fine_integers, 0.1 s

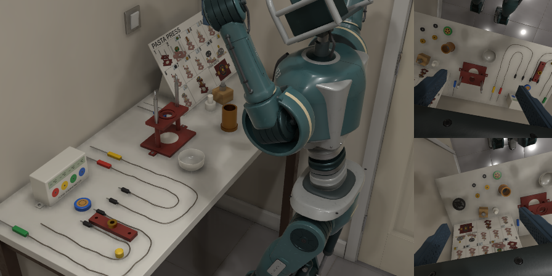R 349 -333 1365, 0 0 -100, 0 100 0, 110. L 355 -7 1385, 0 0 -100, 0 100 0, 110. Base. Camera -412 1323 2021, 42 -70 -57, -86 -52 0
34931,-33318,136462,0,-31391,-13,11000,35515,-669,138531,-1,-31377,-6,11000,0,0,0

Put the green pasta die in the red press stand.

34664,-33304,136566,1,-31419,-4,11000,35239,-660,138635,-2,-31412,0,11000,1448,19,-87
